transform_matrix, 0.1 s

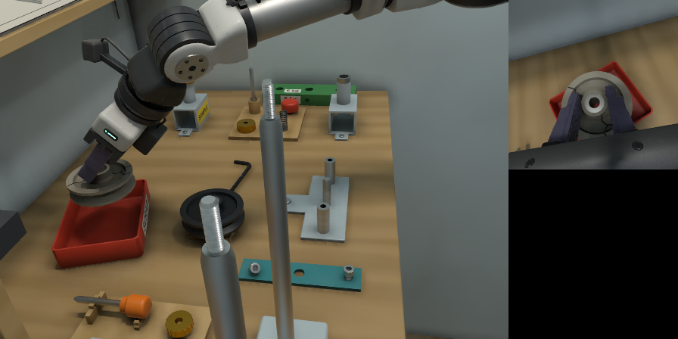R 975 318 112, 63 27 -73, 39 -92 0, 31. Base. Camera 458 613 421, 54 -66 -52, -80 -59 -8
matrix: 0.669 0.389 0.633 0.975 0.280 -0.921 0.269 0.318 0.688 -0.003 -0.726 0.112; gripper: 0.031
base: 0.000 0.000 0.000

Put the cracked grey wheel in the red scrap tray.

matrix: 0.658 0.409 0.632 0.984 0.299 -0.913 0.279 0.324 0.691 0.005 -0.723 0.097; gripper: 0.000
